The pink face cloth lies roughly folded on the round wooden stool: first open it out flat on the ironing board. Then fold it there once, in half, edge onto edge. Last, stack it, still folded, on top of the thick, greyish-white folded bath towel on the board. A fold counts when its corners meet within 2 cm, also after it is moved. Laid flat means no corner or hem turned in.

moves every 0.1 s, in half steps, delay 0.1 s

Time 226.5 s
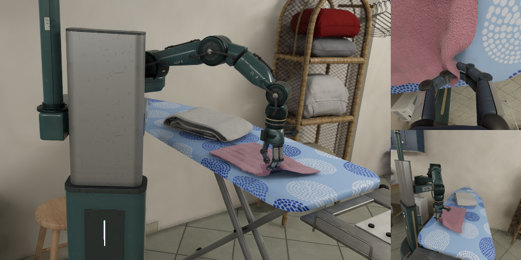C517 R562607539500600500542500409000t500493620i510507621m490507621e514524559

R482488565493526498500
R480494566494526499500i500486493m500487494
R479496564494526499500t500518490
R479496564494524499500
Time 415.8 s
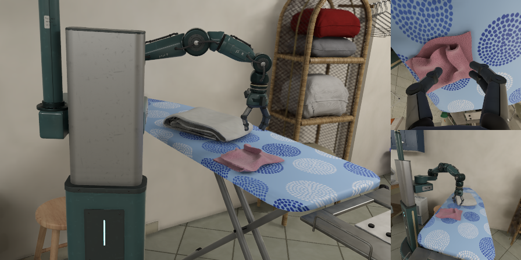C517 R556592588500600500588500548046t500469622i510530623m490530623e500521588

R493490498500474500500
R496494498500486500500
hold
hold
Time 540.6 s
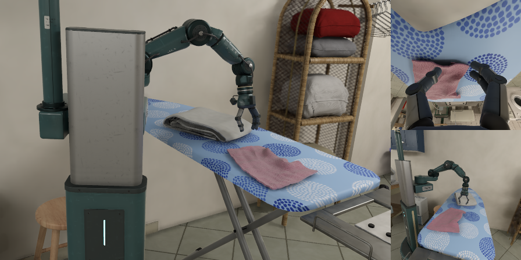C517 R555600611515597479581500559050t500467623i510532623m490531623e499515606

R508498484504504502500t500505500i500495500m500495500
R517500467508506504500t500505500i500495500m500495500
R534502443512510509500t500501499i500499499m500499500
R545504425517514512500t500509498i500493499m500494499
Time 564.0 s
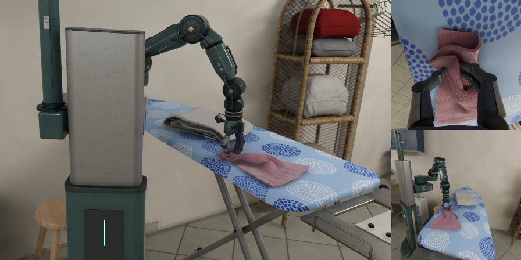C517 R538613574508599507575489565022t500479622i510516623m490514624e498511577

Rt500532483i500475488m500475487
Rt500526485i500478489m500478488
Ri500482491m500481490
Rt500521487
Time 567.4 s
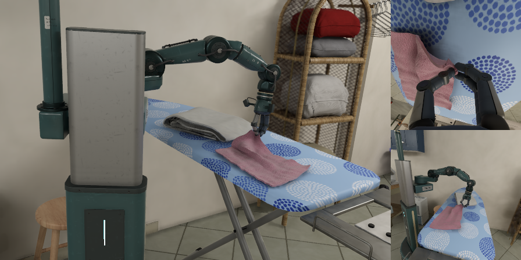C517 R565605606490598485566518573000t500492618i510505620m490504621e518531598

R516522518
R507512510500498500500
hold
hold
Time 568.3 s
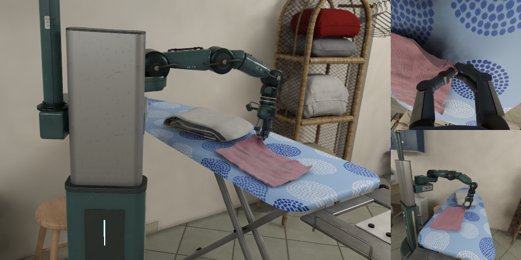C517 R567609609491599485565517574000t500492618i510505620m490504621e520537599

R495504519505500494500
R498504514
R499500506503500498500
hold
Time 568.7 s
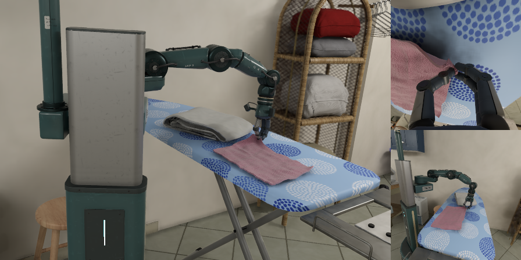C517 R567610613495599488566513574000t500492618i510505620m490504621e518536600

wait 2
Ri500482490
Rt500516491i500488494m500488493
Rt500499500i500505500m500506500
Rt500483504i500520503m500521503
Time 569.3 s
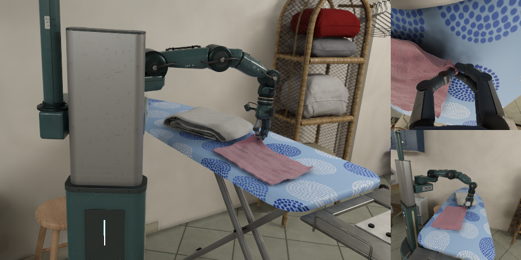C517 R567610613495599488566512574000t500492619i510505620m490504621e518536600

Rt500478504i500523503m500524503
Rt500480503i500519502m500519502
Rt500491500i500509500m500509500
hold
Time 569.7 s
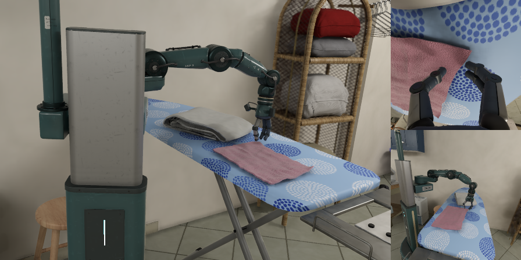C517 R567610613495599488566512574040t500472622i510527623m490527624e518536600

hold
hold
hold
R498498501
R501498504500500497500
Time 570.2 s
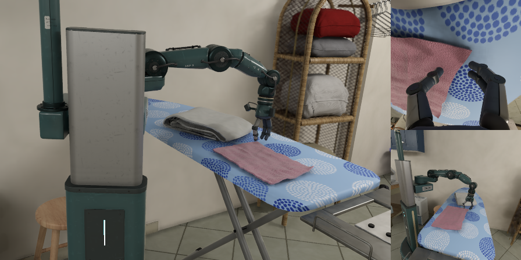C517 R567610613495599488566512574043t500471622i510528623m490528623e518536600

R502494506502500496500
R502490509503500498500
R504486512505500496500
R504484512506500495500
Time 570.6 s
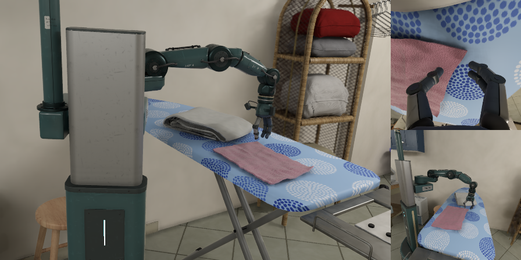C517 R568608615497599490566510575043t500471622i510528623m490528623e518536601

R499478508506502498500
R492470503506506498500
R482456493505512496500
R472444486506518498500
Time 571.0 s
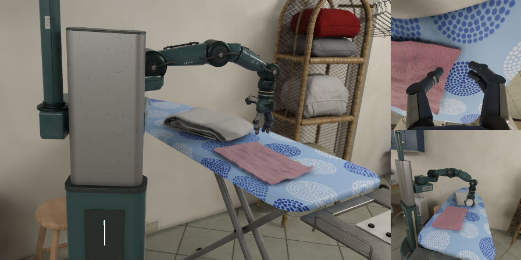C517 R567601617500600495570504571043t500471622i510528623m490528623e515528601

R467438483506520498500e462444494
R467436480506520498500
R472448484504516499500
R481462485503512500500
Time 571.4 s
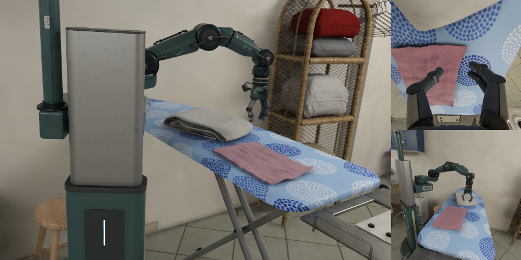C517 R561590614501600499579500562043t500471622i510528623m490528623e508518600

R490478490
R495492496500502500500
hold
hold
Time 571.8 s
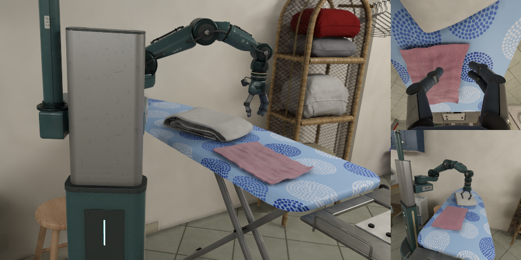C517 R560586612501600500581499558043t500471622i510528623m490528623e505514598

R505500486500510500500
R512504470500522500500
R524508449500534500500
R530510431501546502500
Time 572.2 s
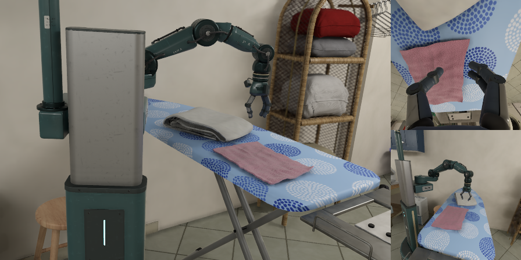C517 R562587608501600500587500549043t500471622i510528623m490528623e507515597

R538512418501556502500
R542514410500562500500
R542516407500564500500
R542516407500564500500
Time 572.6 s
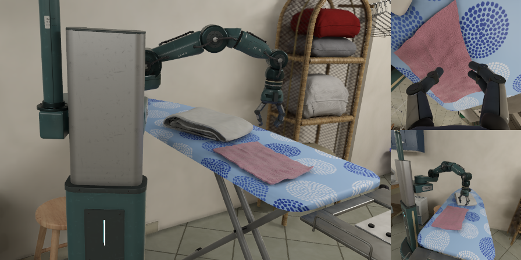C517 R572591588499600500600501501043t500471622i510528623m490528623e516520584

R542518407502564499500
R544522410502562496500
R544532413506562495500
R545540417510562493500
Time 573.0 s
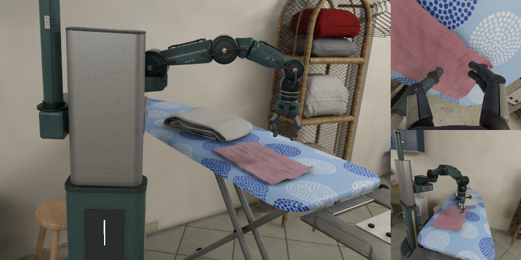C517 R582596567501600503589500454043t500471622i510528623m490528623e525528570

R543542424511560491500
R537542431511554491500
R527540449507540492500
R517536469505526494500
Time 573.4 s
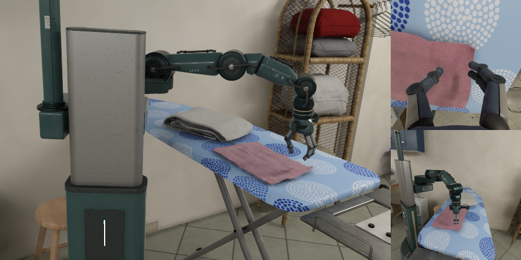C517 R590605553508599508566501425043t500471622i510528623m490528623e529536560

R508532484504514495500
R504532492502506496500
R500530497
R498526501
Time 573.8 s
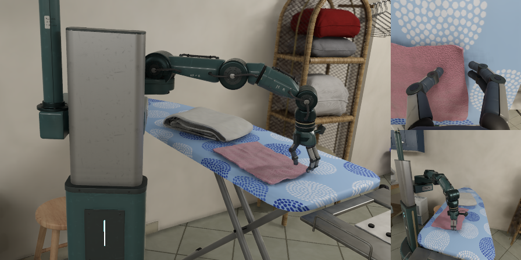C517 R593613550512599509558501419043t500471622i510528623m490528623e531543555

R497514502
R497504502
hold
R497502502500502500500t500501501
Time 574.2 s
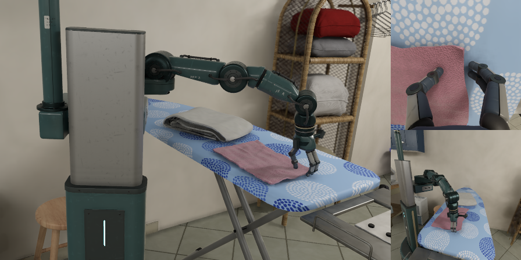C517 R593615550512599509558501419043t500471622i510528623m490528623e531544554

hold
hold
R494502505t500504500i500496500m500496500
Rt500505500i500495500m500495500
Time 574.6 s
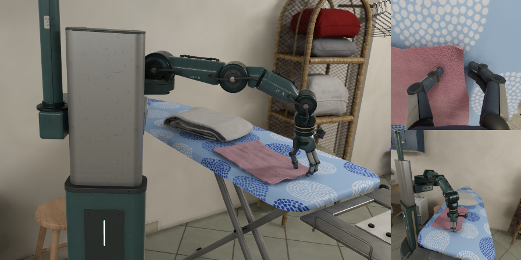C517 R593615550512599510558501418041t500472622i510528623m490528623e531544555

R494502505t500505500
R494502505t500505500i500495500m500495500e495506506
R494502505t500505500i500495500m500495500
R492502506500498500500t500505500i500495500m500495500
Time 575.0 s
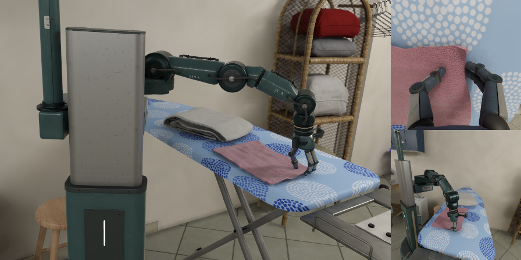C517 R592615551512599510558501418033t500476622i510523623m490524623e530544556

R494502505t500505500i500495500m500495500
R494502505t500505500i500495500m500495500
R494502505t500505500i500495500m500495500
R494502505t500506500i500494500m500495500
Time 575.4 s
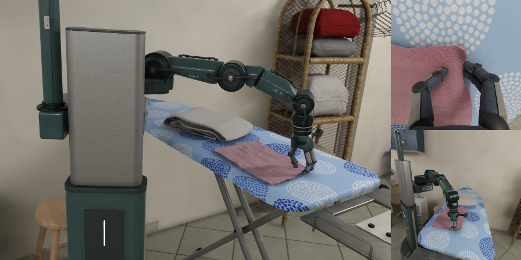C517 R591615551512599510558501419025t500480622i510519624m490519623e530544556

R494502505t500501500i500493500m500495500
R493504508i500492499m500494500
R493504508i500491498m500493499
R492504506i500491498m500493499
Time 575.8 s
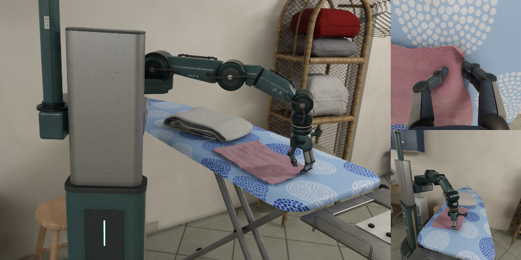C517 R591615552513599510558501418021t500480622i510516624m490516624e529543558

Ri500492499m500493499
Rt500501500i500497499m500498499
Rt500514495i500488495m500489495
Rt500526488i500479490m500480490
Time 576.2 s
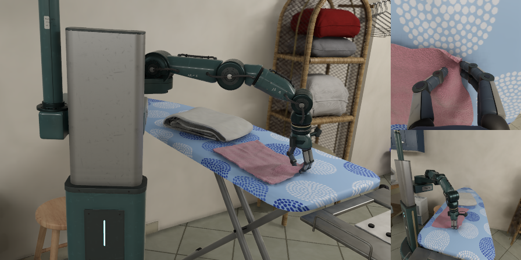C517 R591615552512599510558501418017t500481622i510513624m490513623e529543558

Rt500532481i500473485m500474486
Rt500526484m500479489
Rt500525485
Ri500476487
hold
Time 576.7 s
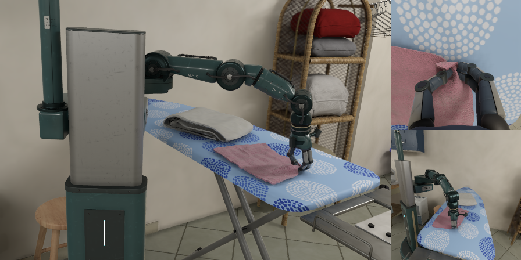C517 R590615553512599510558501419005t500488620i510510622m490505621e529543558

hold
R497498502
R488488507495496504500
R477474513492490509500
R467464520487486513500
R461462525485482514500t500524485i500481490
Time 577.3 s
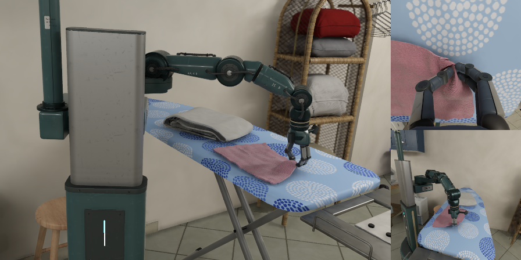C517 R587611555506600505563500422001t500489619i510505620m490505620e528539562

R454468528489480509500
R449478529491480505500
R446486532493478500500
R444492533496478498500
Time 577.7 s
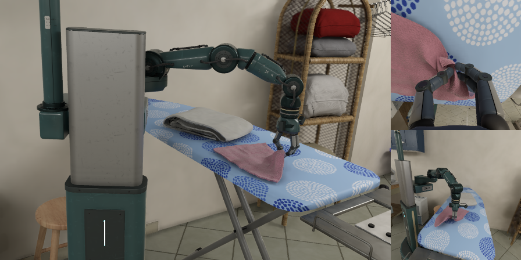C517 R578606560502600499573498432001t500489619i510505620m490505620e523532568

R444494533498478497500
R444494533496480495500
R447496533496482495500
R450496536495484496500e454482533
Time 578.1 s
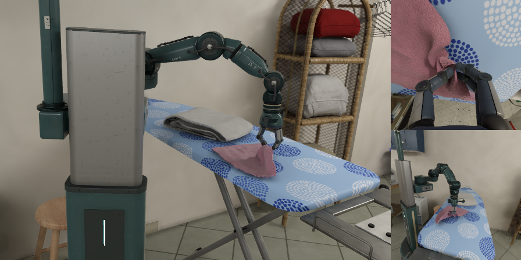C517 R565605569506600497584493446001t500489619i510505620m490504620e510522578

R457496543495496496500
R465496550495508494500
R475498547496512495500
R485498539498514497500
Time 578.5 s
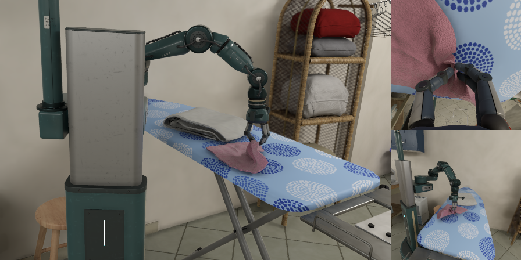C517 R557604579510599493582488444001t500489619i510505620m490504620e502519585

R493500520
R496500505499502498500
hold
R499498498
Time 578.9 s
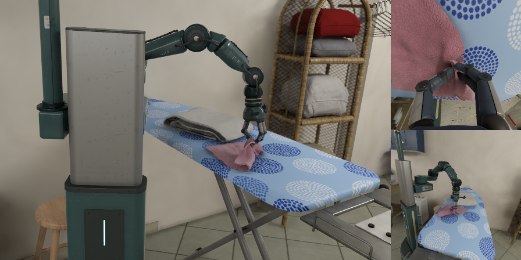C517 R556604581511599492580486442001t500489619i510505620m490505620e500519587

hold
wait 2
R507494487501506502500
R518488474505510504500
R528484464506512505500
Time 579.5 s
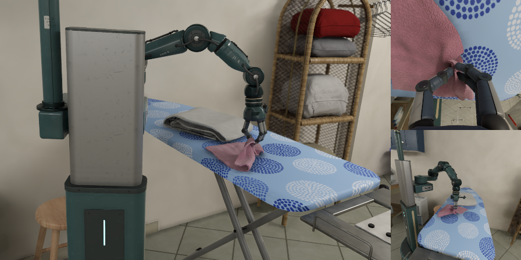C517 R558603580510599492578487439001t500489619i510505620m490505620e503519585

R533482457505516506500
R533484454505516506500
R533486454505516504500
R536492455504514502500
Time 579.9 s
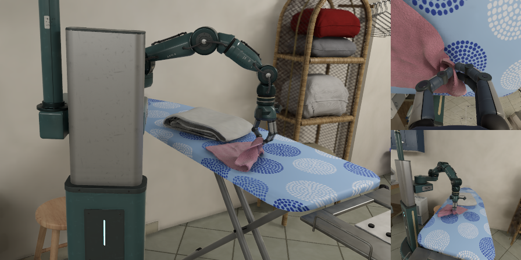C517 R564600572505600495572493431001t500489619i510505620m490504620e509521580

R536500455504512502500
R536506455504512502500
R537508456504512502500
R534508456501510502500
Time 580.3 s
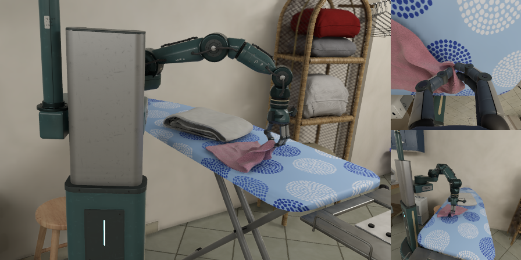C517 R572600562503600498565497424001t500489619i510505620m490504620e517525572

R534510456501510502500
R535510458503510500500
R535510458506510498500
R532510463508506494500
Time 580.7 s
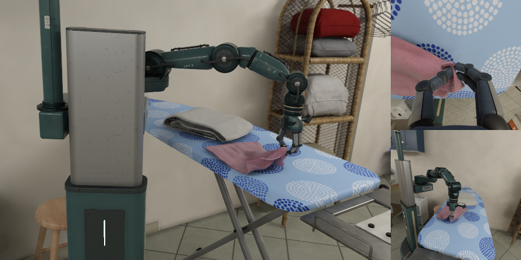C517 R582603551501600500558499419001t500489619i510505620m490504620e527534561

R530512470510502490500
R529514475515500486500
R527514476517500482500
R529514478518498481500
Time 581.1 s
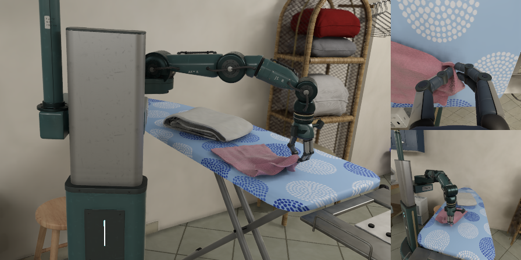C517 R589606544509599509557503418001t500489619i510505620m490504620e529538552

R527514479517498482500
R525514480515498483500
R521512484513498485500
R510506493508498491500
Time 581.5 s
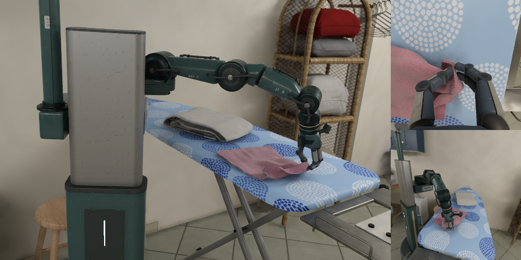C517 R596609539521595521558505419001t500489619i510505620m490504620e530544544

hold
hold
R497498502
hold
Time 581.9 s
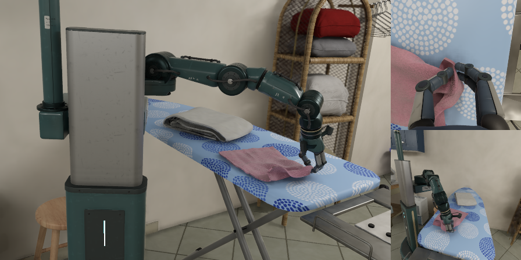C517 R597610539523594524559505420001t500489619i510505620m490504620e530544543

hold
hold
hold
R495498504
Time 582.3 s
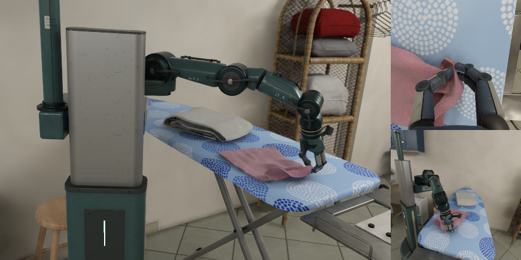C517 R597610539523594524559506420001t500489619i510505620m490504620e530544543

R496498505
R496498505
hold
hold
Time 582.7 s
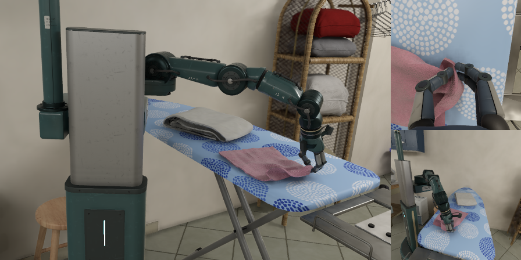C517 R597610539523594524559505420001t500489619i510505620m490504620e530544544

hold
Rt500521488i500485492m500486493
Rt500507496i500499498m500500499
Rt500489502i500517503m500517503
Rt500482503i500522503m500523503
Rt500480503i500522502m500522502
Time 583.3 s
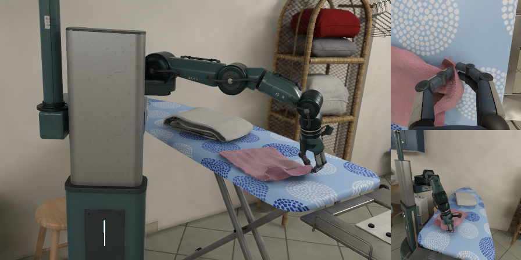C517 R597610539523594524559506420012t500485620i510512622m490512622e530544544

Rt500489501i500512500m500512500
Ri500505500m500505500
Ri500501500m500501500
hold
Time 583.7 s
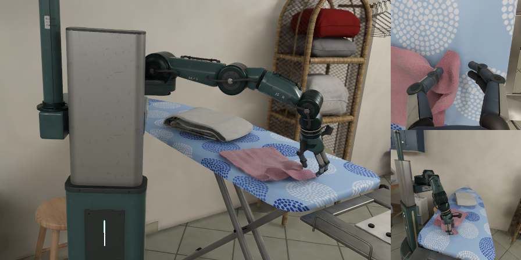C517 R597610539523594524559506420043t500471622i510528623m490528623e530544544

hold
R496498501
R494498499
R495496496498500501500
R495496494
R495492491500500497500
R499488488504500495500
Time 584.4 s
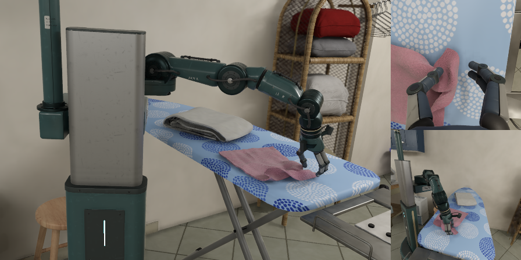C517 R596609538523595523559505419043t500471622i510528623m490528623e530544543

R501482484
R499478483500500497500
R493470490494500502500
R482456499486502511500
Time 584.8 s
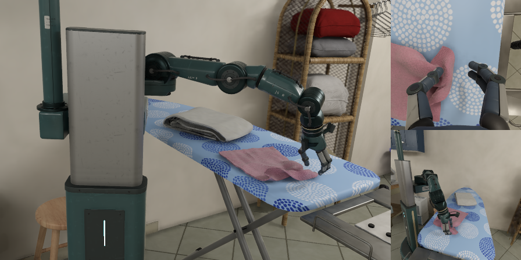C517 R597605534525594524559505419043t500471622i510528623m490528623e529541541

R474446505481502517500e501468524
R470442510477500520500e502470529
R470440523481500517500
R470442543487500513500
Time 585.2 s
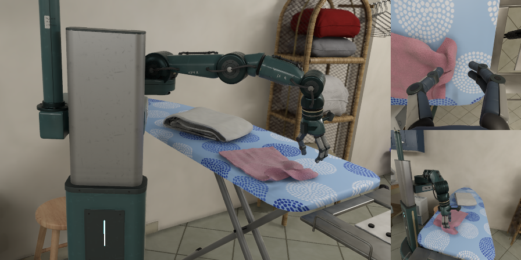C517 R591594535513599510558500419043t500471622i510528623m490528623e528533548

R470442559493500510500
R470440563495500509500
R471442560493500508500
R471444558493500508500
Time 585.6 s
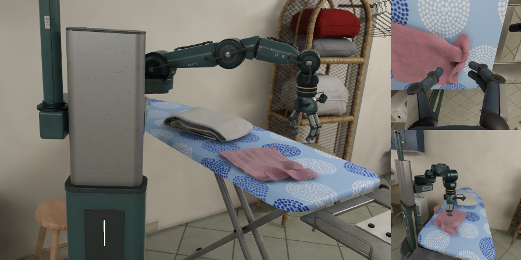C517 R585581547506600504558500419043t500471622i510528623m490528623e525523559

R473452551495500509500
R481464540496500508500
R488478524
hold
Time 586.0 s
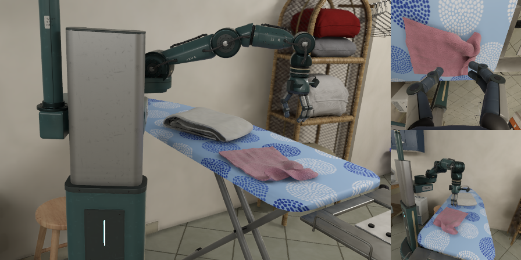C517 R581572557500600500558500419043t500471622i510528623m490528623e523519565

hold
hold
hold
hold
